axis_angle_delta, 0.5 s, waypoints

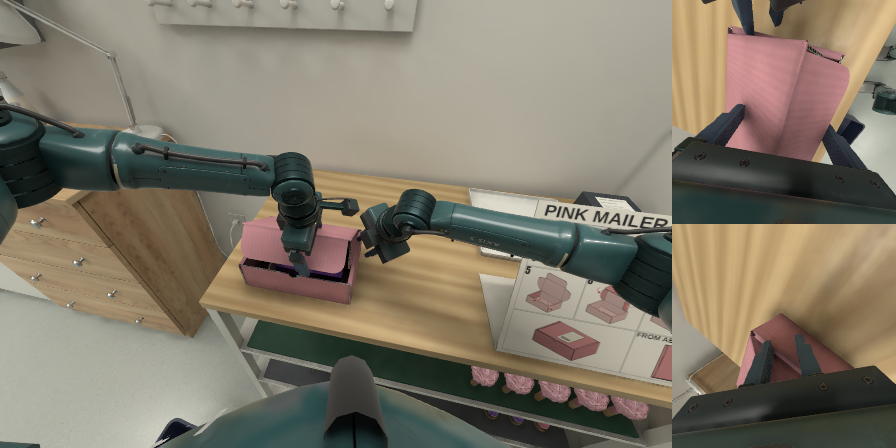R 540 -46 939, 41 30 -86, -73 -45 -51, 31. L 487 76 988, 26 -4 -97, -95 15 -26, 104. Base. Head 3 43. Camera 109 4 1405, 73 4 -68, 5 -100 0

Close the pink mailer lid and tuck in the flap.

right position: -0.5 0.1 -1.4; rotation: -0.57 0.76 0.32 2.4; gripper: 3.0
left position: 1.4 -0.3 -2.2; rotation: 0.05 0.99 0.14 5.2; gripper: 9.9
base: 0.0 0.0 0.0
head: -0.1 0.0
